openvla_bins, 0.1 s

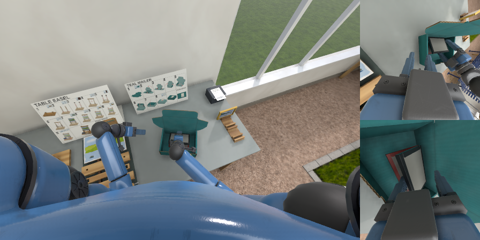R -6 119 864, 4 -14 99, 7 -99 -15, 73. L -222 68 780, 53 11 84, 85 1 -53, 30. Base. Camera 887, 0 -50 -86

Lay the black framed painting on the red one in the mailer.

128 130 133 112 127 128 243 128 128 128 128 128 128 81 128 128 128
